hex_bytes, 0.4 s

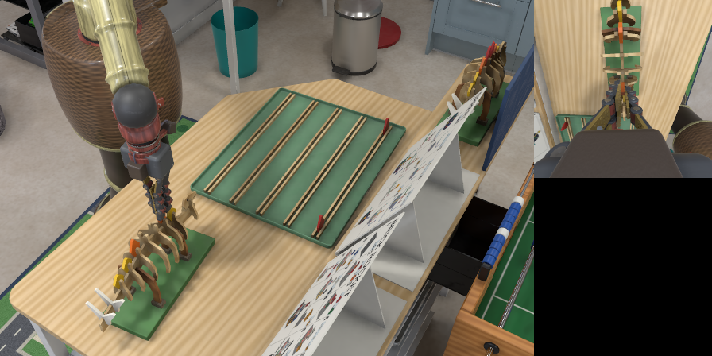R -265 969 889, 0 100 0, -90 0 43, 5. Base. Camera 1171, -2 71 71, 100 3 0

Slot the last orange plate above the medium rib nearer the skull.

8037FF871800800800FFF800800800
